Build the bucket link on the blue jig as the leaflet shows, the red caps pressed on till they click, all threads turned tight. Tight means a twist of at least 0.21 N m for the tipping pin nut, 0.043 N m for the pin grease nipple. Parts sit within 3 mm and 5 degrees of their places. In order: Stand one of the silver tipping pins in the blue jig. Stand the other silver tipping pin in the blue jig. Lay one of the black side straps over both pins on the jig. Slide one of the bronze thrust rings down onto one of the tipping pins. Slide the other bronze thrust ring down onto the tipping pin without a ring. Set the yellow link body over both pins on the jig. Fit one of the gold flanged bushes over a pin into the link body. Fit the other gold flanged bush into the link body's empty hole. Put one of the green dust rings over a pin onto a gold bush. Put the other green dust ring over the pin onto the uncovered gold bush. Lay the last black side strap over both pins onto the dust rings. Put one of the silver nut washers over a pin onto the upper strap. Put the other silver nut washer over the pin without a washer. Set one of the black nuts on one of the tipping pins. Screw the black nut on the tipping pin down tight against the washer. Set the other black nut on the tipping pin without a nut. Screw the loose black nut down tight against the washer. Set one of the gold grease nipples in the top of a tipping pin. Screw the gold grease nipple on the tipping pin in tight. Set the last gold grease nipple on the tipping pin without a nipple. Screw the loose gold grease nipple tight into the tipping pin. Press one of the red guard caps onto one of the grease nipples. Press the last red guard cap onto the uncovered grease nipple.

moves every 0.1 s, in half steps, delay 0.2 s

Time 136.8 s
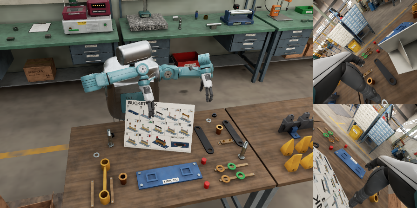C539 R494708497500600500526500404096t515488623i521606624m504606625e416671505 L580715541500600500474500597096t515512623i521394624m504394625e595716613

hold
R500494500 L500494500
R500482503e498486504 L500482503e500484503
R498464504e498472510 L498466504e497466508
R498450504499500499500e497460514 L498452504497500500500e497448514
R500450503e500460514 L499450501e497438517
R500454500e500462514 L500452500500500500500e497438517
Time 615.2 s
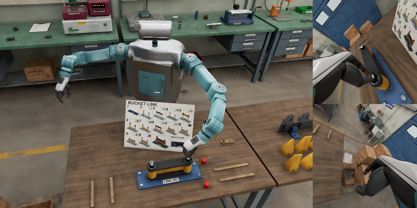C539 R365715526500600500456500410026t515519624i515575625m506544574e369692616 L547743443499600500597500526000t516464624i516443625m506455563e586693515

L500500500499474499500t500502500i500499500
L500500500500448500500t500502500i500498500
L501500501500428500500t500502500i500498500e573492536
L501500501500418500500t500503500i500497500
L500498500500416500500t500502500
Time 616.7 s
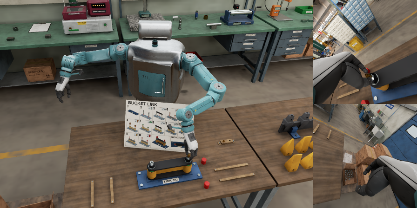C539 R365714526500600500456500410026t515519624i515575625m506544574e369693616 L547742443499600500439499579008t516470624i515436625m506457573e585692515

L500502503501410499500t499496500i500503500
L500500503501430499500t500496500
L500500503501462499500t500496500i500504500
Lt500502500i500504500
Lt500498499i500502499
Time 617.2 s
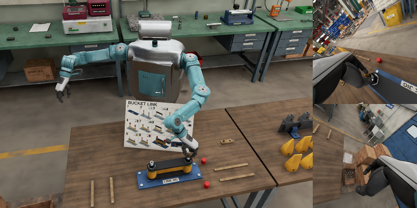C539 R365715526500600500456500410026t515519624i515575625m506544574e369693616 L547742443499600500403499522004t515467624i515439625m506457574e564692510

Lt501493498i501505498m500500498
Lm500500497
Lt500495499i500502499
L500500500t500495499i500503499m500500497
L500500500500518500500m500500497
L500500500500544500500m500500497
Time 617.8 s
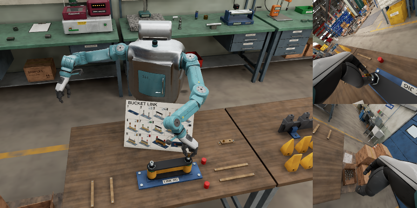C539 R365715526500600500456500410026t515519624i515575625m506544574e369693616 L547743444500600500402500522002t515466624i516442624m506457572e564692510

L501500499500570500500i501504499m500500497e583498515
L503500500500588500500i501505499m500500497
L501500501500598500500t500493498i501505499m500500497
L501500501501602501500t500491497i501506498m500500497
L501500501501604501500t500490497i501507497m500500497e585492540
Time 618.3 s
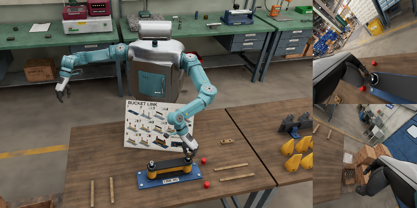C539 R365715526500600500456500410026t515519624i515575625m506544574e369693616 L547743443500600500428500569001t516465624i516443624m506456567e583692514

L503500500500604503500t500490497i501509497m500499498
L503500500500602503500t500489496i501510496m500499498
L501500499499600501500
L501500499499596501500t500489496i502511496
L501498499499592501500
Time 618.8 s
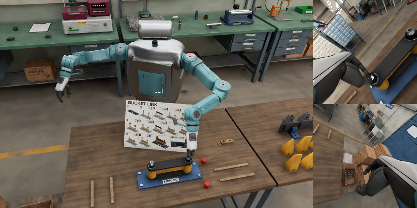C539 R365715526500600500456500410026t515519624i515575625m506544574e369692616 L547743444500600501512499599000t516464623i516442624m507455563e600691522

L503498497500588503500
L503500497501588501500
L503500497500588500500
L503498497499582501500
L501498499500572503500t499491497i501510497
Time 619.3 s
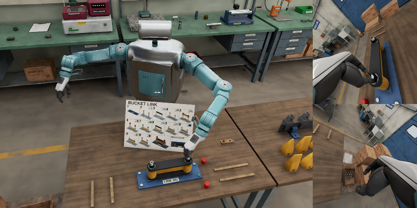C539 R365714527500600500456500410026t515519624i515575625m506544574e369692616 L547743444501600501581499559000t516464623i516442624m507455563e595693520

L501498499501546501500t499496499i500504499
L499500499500518500500t500501500i500500499
L500500497499482499500t500501500i500499500e527496510
L501500499500452500500t500502500i500498500
L501498501501430501500
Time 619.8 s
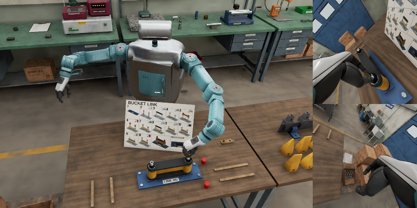C539 R365715526500600500456500410026t515519624i515575625m506544574e369692616 L547743444500600500598500522002t517465624i516442624m507455563e587693515

L500498500500420500500
L500500500500416500500
L499500501500414503500
L499500501500412503500
L499498499500408500500
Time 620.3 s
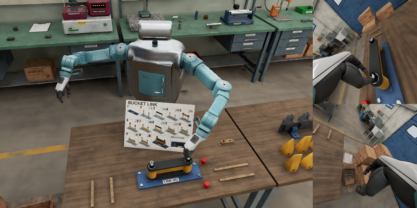C539 R365714526500600500456500410026t515519624i515575625m506544574e369693616 L548743444501600501564499577004t517467624i516439625m507455563e601691523

L499498499500404500500
L499498499499400501500m500500501
L500500497500396500500t499502500i500499500m500502503
L500500497500396500500
L499500499500396497500m500501503e416502461
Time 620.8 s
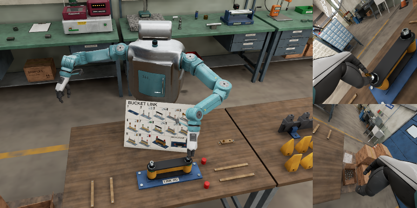C539 R365714526500600500456500410026t515519624i515575625m506544574e369693616 L547743444499600500484499599004t517467624i516440625m507455563e595692519

L500500500501396499500i500499500m500500502
L500500500501396499500t499500501i499499501m500499509
L500500503501408499500t499497501i499502501
L498500504501426499500i500503501
L500500503501456499500t500499500i500501500
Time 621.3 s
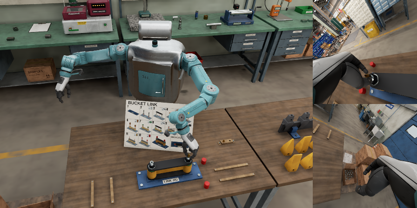C539 R365714526500600500456500410026t515519624i515575625m506544574e369693616 L547743443499600499412499547006t515469624i515437625m507457571e571693511

Lt501494498i501505498m500500499
Lt501489497i502511497m500500497
Lt501486496i502513496
Lm500500497
Lt501489497i501508497m500500497
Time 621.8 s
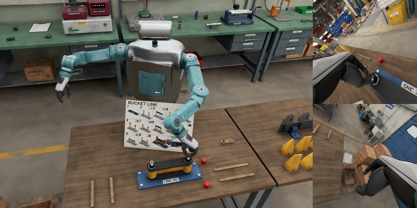C539 R365714526500600500456500410026t515519624i515575625m506544574e369693616 L547742443500600500402500522001t515465624i516442625m507456573e564693510

Lt501488496i502510496m500500497
L500500503500512500500t501487496i502511496m500500497
L500500500500538500500t501486495m500500497e549494505
L500500500500564500500i502512495m500500497
L501500501501586501500m500500497
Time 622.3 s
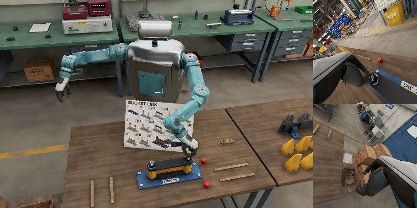C539 R365715526500600500456500410026t515519624i515575625m506544574e369693616 L547743443500600500406500534000t516464624i517443625m507456568e568692510

L503500500501598501500m500500497
L503500500500602500500
L503500500500604500500i501511496m500499498
L504500502500604500500e577492540
L504500502500602503500
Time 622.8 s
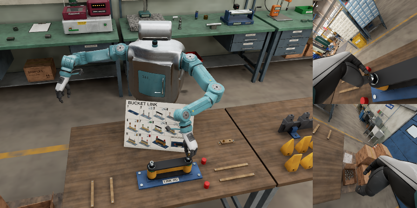C539 R365714526500600500456500410026t515519624i515575625m506544574e369693616 L547743443501600501463500593000t516464624i517444624m507456564e591692517

L504500502500600503500
L504500499499598501500
L504500499499592501500
L506500497499588501500
L504500496500588500500
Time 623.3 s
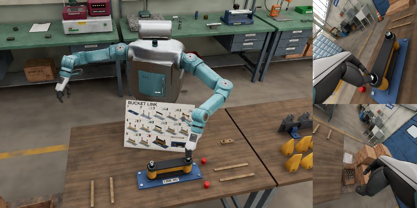C539 R365715527500600500456500410026t515519624i515575625m506544574e369692616 L547743444500600501549499587000t516463624i516443625m507455563e601691523

L504500496500590500500
L504500496499584501500
L504500496499576501500
L503500497500552500500t500494498i501506498
L500500497500522500500t500501500i500501500
